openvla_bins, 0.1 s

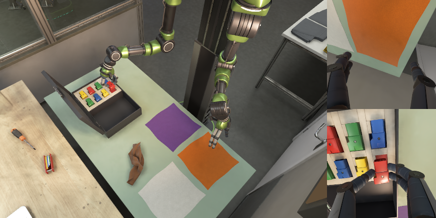R -352 -166 1435, -2 55 84, 75 -55 38, 26, tips 0 -23 145, 12 20 146, -12 21 147. L 317 175 1222, -4 88 47, 73 -30 62, 126, tips 0 75 145, 12 -74 147, -12 -74 147. Base. Camera 2084, 3 -55 -83

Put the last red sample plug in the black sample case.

128 128 128 128 128 128 23 128 128 128 128 128 128 128 128 128 128 128 128 128 128 128 255 128 128 128 128 128 128 128 128 128 128 128 128
